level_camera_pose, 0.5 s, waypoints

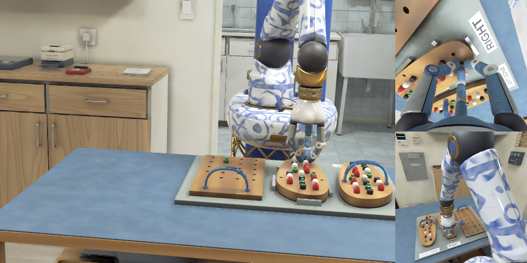R 284 417 1477, 0 100 -1, 97 0 25, 9, tips 0 -12 147, 12 8 147, -10 6 147. Base. Camera 1269, 1 24 97, 100 -3 0
R571604619500600499597500525009t500500500i500500500m500500500 B500500500

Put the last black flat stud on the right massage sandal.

R571604619500600499597500525014t500497500i503501500m499501500
